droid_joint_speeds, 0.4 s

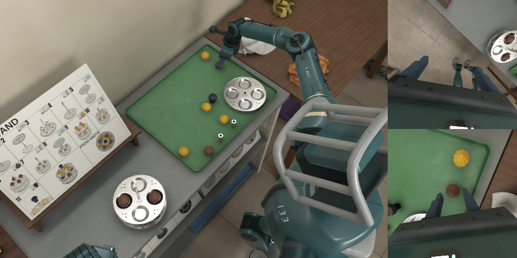R joints 89 74 -120 50 120 -54 -36, 439 -673 50, 26 0 -97, 4 -100 1, 46. L joints 112 52 -97 86 103 -101 35, 494 308 303, 0 0 -100, 0 -100 0, 110. Torso joints 398. Base. Camera 232 401 1292, 15 -49 -86, -96 -28 -1

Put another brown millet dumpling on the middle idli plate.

[-0.20, -0.10, 0.05, -0.14, 0.16, 0.07, -0.10, 0.61, 0.00, 0.00, 0.00, 0.00, 0.00, 0.00, 0.00, 0.00, 0.000, 0.000, 0.000, 0.000]
